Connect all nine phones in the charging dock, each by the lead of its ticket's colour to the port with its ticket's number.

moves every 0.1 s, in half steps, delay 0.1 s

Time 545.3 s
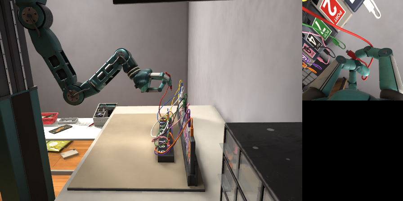C516 R520552486595526483529407521024t500530607i514508636m486508636e416560498

R535520519540494516500
R536530515538496514500
R537544510524498509500
R534554505
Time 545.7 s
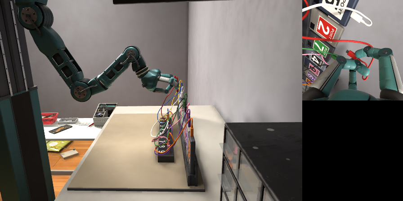C516 R528557490592538495538408497024t500529607i514508636m486508636e425555495

R521544502
R506522501
R500506500
hold
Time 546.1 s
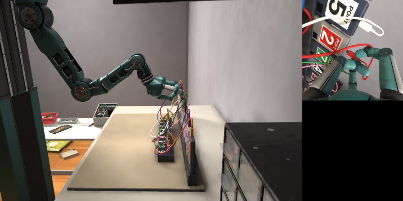C516 R532565490592539495539408495024t500530607i514508636m486508636e426555494

R500500500
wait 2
R500500500499500496500
R502498498500500490500
R502502498499502488500
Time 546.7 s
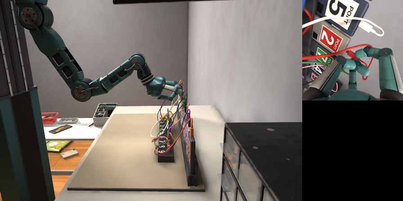C516 R532565490592538495538408495024t500529607i514508636m486508636e426555494

R502506498500502490500
hold
R502502500499500496500
hold
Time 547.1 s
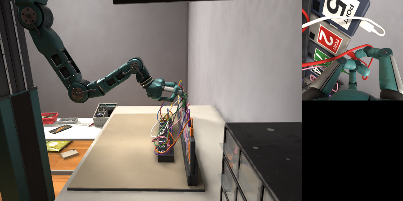C516 R532565490595532495532405495024t500530607i514508636m486508636e423557495

hold
hold
R498500502
R498502502
R500504502
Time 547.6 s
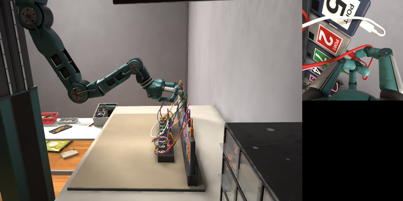C516 R532565490595531494531405496024t500530607i514508636m486508636e422557495

R500504500
R500504500
hold
hold
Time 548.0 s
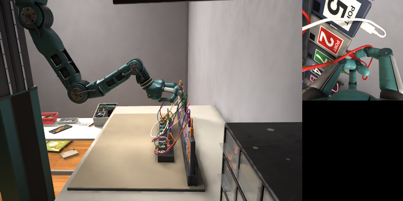C516 R532566490595531494530405496024t500530607i514508636m486508636e422557495

R502502500
R502504500
R500504500
hold
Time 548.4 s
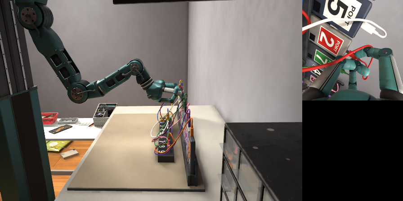C516 R532566490595531494530405496024t500530607i514508636m486508636e422557495

R500506500
R500506500
hold
hold
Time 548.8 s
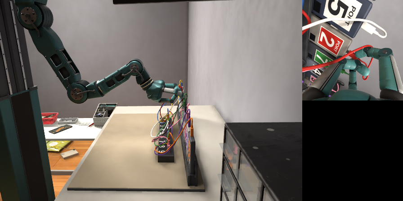C516 R532566490595530494530405496024t500529607i514508636m486508636e422557495

hold
R500508500
R500510500
R500512500
R500514500
R500516500
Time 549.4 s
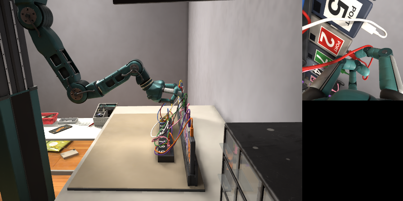C516 R532567490595530494530405496024t500530607i514508636m486508636e422557495

R500516500
R500518500
R500518500
hold
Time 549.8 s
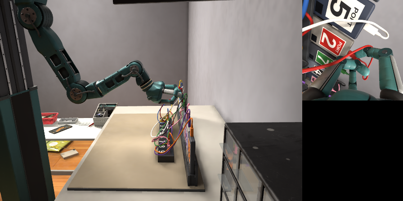C516 R532568490595530494530405496024t500529607i514508636m486508636e421557495

hold
R500508500i486492489m514492489
R500504500
R500502500
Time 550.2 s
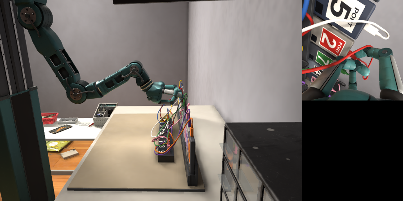C516 R532568490595530494530405496024t500530607i514508636m486508636e421557495

hold
Rt500499501
Ri491495494m509495494
Ri501500500m499500500
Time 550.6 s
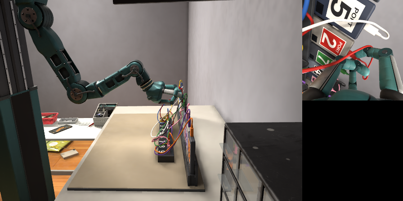C516 R532568490595531494530405496024t500529607i514508636m486508636e421557495

Ri501500501m500500501
Ri499500500m501500500
hold
Ri499500500m501500500
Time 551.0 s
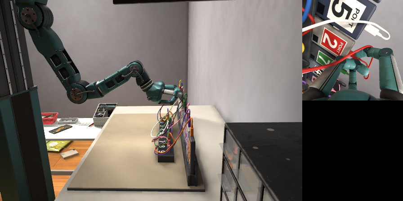C516 R532568490595531494531405496024t500529608i514508636m486508637e421557495

hold
hold
hold
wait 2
R478496501t500500499i498499501m502499501
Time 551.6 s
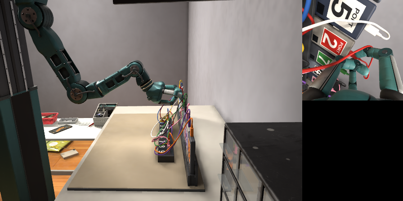C516 R532568490595531494531405496024t500529608i514508636m486508637e421557495

R449492503t500499500
R417494504
R396494504t500499500i498499501m502499501
R396482500504504499500t500500499i498499501m502499501
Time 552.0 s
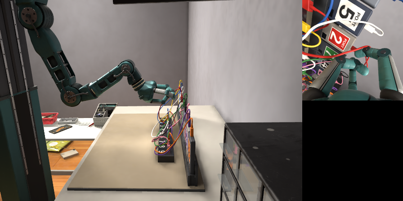C516 R520567491595531494531405496021t500528607i512507637m487507638e414560495

R411468495510508500500t500500498
R446468485520514500500t500501498i498499501m502499501
R476476474526520498500t500501498i498499501m502499501
R496482470530524498500t500501498
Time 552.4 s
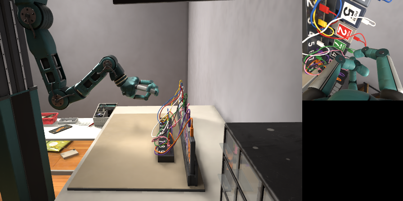C516 R505562490595531492530405487018t500528606i510506639m489506639e401564495

R501484467533524499500i498499501m502499501
R501486469535524499500t500500499i498499501m502499501
R500488469533524499500t500499500i498499500m502499500
R500490469533522501500i498499500m502499500
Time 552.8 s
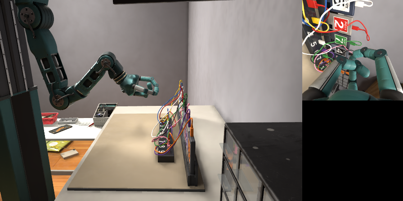C516 R504559482593533482523412459015t500529604i508505640m491505641e403563494

R501490469533522501500i498499500m502499500
R501492469533522501500t500499499m502499500
R500494471533522503500t500500499i498499501
R498492472533522503500t500500498i499499501m501499501
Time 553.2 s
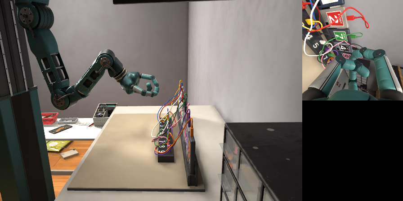C516 R504557476589539476516424436013t500528603i507504641m493504641e405563492

R498492472533522503500
R496492472533520503500t500501500i500500501
R496492472535520503500t500501501i500500501m500500501
R494492473536520505500i500500501m500500501
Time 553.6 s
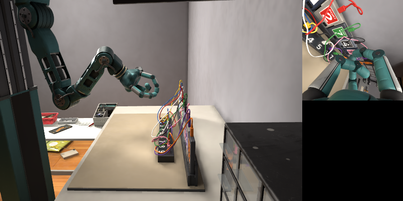C516 R503555470584546473506442419013t500528602i507504643m492504643e408562489

R493494475534520505500t500499500i501500501m500500501
R493494477534518505500t500499500i501500501m500500501
R491494477534518507500i501500501m500500501
R489492478536518506500t500500499i501500501
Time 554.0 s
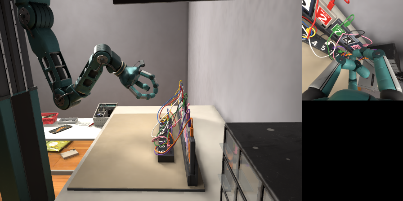C516 R502555465579556475495464407014t500528603i508505644m492505644e411561485

R489490478536518506500i501500502m499500502
R488490480536516506500
R486488481535514509500i501501501
R484486483535514509500t500500501i501501502m499501502
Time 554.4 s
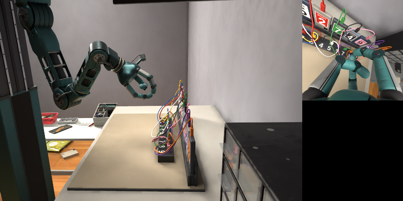C516 R499553461574565481485489402016t500528601i509505646m491505646e413559480

R482486483537514508500m498501502
R480484484537514508500
R479482486537512510500t500499499i502501501m498501501
R477480487537512510500t500499500i502501502m498501502
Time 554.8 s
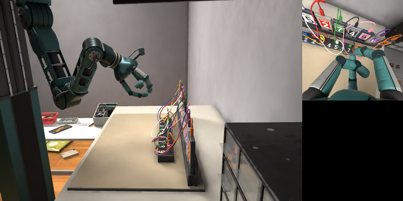C516 R495550459569572491476510403018t500528603i510506648m489506648e414557475

R475480487537510512500t500499499
R471478488537510512500t500500498
R471476490533508511500t500500498i501501501m499501501
R480484494522504508500t500501500
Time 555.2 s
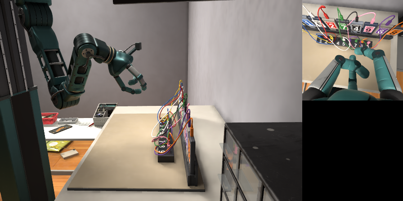C516 R489546456562578508466535413020t500527601i512507650m487507650e415555469

Ri501501501m499501501
Rt500501501i501501501m499501501
Rt500501502i501501501m499501501
Rt500501502i501501501m499501501
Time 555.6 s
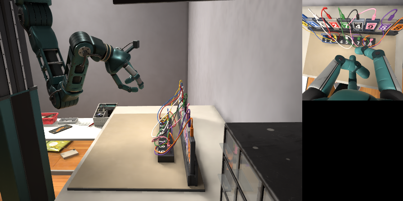C516 R487544456560579512465540416023t500528601i513508651m486508651e415554466

Ri501501501m499501501
Rt500476527i491495485m509495485
Rt500460533i496498486m504498486
Rt500458528i503502488m497502489
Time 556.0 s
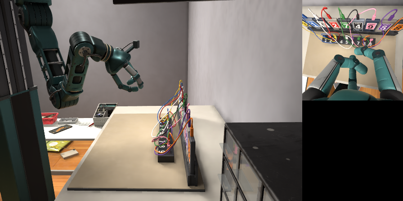C516 R487544456560579512465540415009t500518618i509505644m491505644e415554466

Rt500469511i512507496m488507496
Rt500475506i513508497m487508497
Rt500480503i516509502m485509501
Rt500483507i517510510m484509509
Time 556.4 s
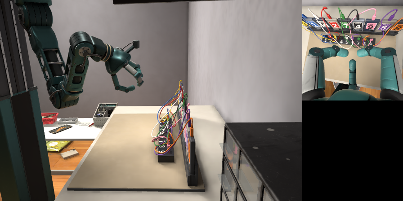C516 R487544456560579512465540415030t500477636i520512636m480512637e415554466

Rt500482515i516509515m487508514
Rt500486513i512507512m489506511
Rm492504507
hold
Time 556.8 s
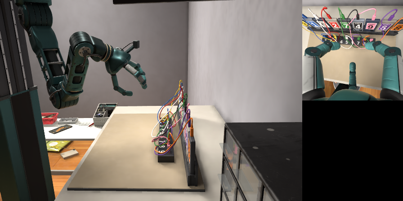C516 R487544456560579512465540415071t500456651i539522651m463521650e415554466

hold
Ri500500501
hold
hold
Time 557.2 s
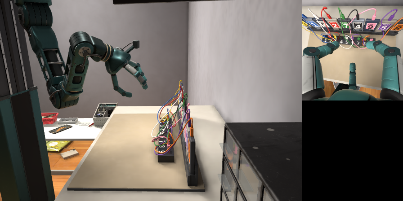C516 R487544456560579512465540415076t500454652i540523652m460523652e415554466

hold
hold
hold
hold
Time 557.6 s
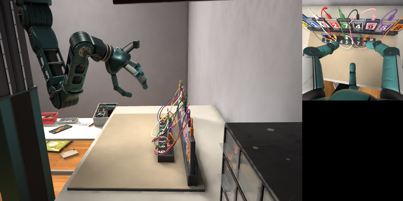C516 R487544456560579512465540415076t500454652i540523653m460523652e415554466

hold
hold
hold
hold
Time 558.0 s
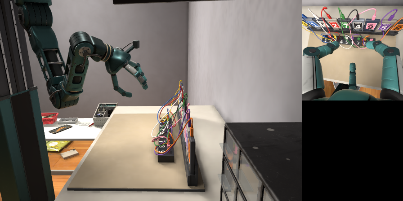C516 R487544456560579512465540415076t500454652i540523653m460523652e415554466

done
